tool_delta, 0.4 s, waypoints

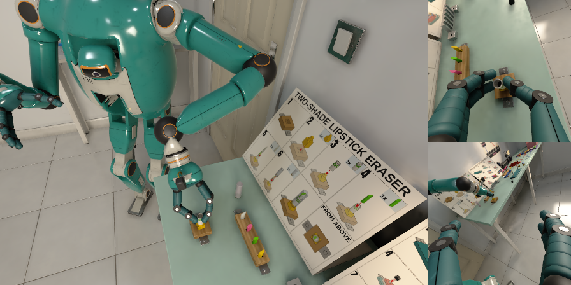R -466 401 494, 81 32 -48, -58 41 -70, 126, tips 0 -75 146, 12 74 147, -12 74 147. L -19 549 309, 34 76 -55, -94 31 -15, 10, tips 0 13 145, 12 -13 146, -12 -14 146. Base. Camera 615, 2 68 73, 100 -4 0

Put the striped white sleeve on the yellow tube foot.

R500500500 L500500500500500500501t500502500i500499499m500499500 B500500500
